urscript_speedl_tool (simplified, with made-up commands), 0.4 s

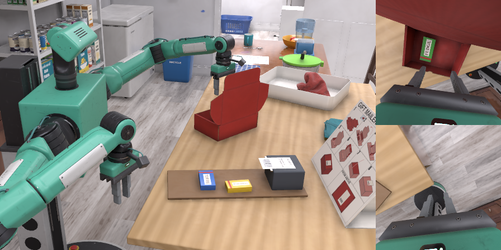R -173 674 978, 0 100 0, -52 0 -86, 28. L 160 651 1762, 1 100 0, -73 1 -69, 65. Base. Camera 838, 1 42 91, 100 -1 0

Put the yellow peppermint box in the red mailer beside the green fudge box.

right: speedl(in_tool([0.001, 0.000, 0.000, 0.00, 0.00, 0.00]), a=5)
right: rq_move(191)
left: speedl(in_tool([-0.026, 0.180, -0.135, -0.01, 0.01, -0.29]), a=5)
left: rq_move(103)
set_base([0.000, 0.000, 0.000])
